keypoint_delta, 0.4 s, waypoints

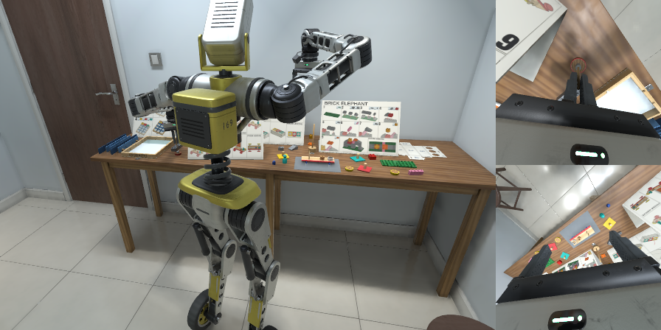R 250 240 1216, 0 100 0, -82 0 58, 110. L -424 561 1487, 0 100 0, -95 0 -32, 7. Base. Camera 643, -1 44 90, 100 3 0

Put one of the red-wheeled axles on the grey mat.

L500484500507500502493500498
